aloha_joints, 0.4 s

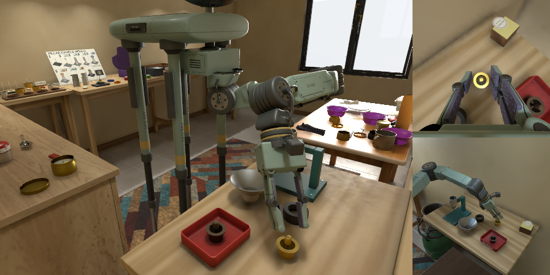R joints -15 103 83 110 104 73 -58, 672 -397 84, 42 -38 -82, -67 -74 0, 38. Torso joints 517. Camera 814 -797 417, -60 70 -38, 76 65 -2
[-0.262, 1.803, 1.442, 1.918, 1.813, 1.268, -1.013, 0.32, 0.517]

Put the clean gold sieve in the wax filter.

[-0.262, 1.797, 1.452, 1.923, 1.824, 1.262, -1.018, 0.24, 0.517]
